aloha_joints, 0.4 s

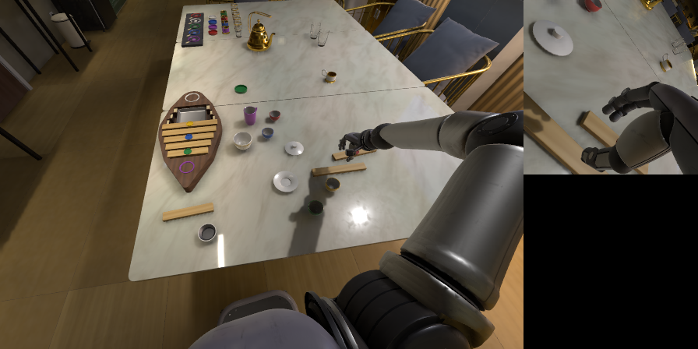R joints 133 53 -4 84 -22 -8 -27, 519 -444 106, 0 0 -100, 99 -10 0, 44, tips 12 12 104, 19 68 106, 5 68 106, -8 34 55. Torso joints 763. Base. Head -15 55. Camera 120 -21 675, 56 -15 -82, -26 -97 0
[2.323, 0.924, -0.076, 1.460, -0.386, -0.137, -0.463, 0.54, 0.012, 0.012, 0.104, 0.019, 0.068, 0.106, 0.005, 0.068, 0.106, -0.008, 0.034, 0.055, 0.763, 0.000, 0.000, 0.000, -0.262, 0.958]

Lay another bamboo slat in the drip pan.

[2.038, 1.001, 0.141, 1.347, -0.400, -0.077, -0.519, 0.59, 0.012, 0.009, 0.104, 0.020, 0.069, 0.105, 0.005, 0.070, 0.106, -0.008, 0.034, 0.055, 0.763, 0.000, 0.000, 0.000, -0.262, 0.958]
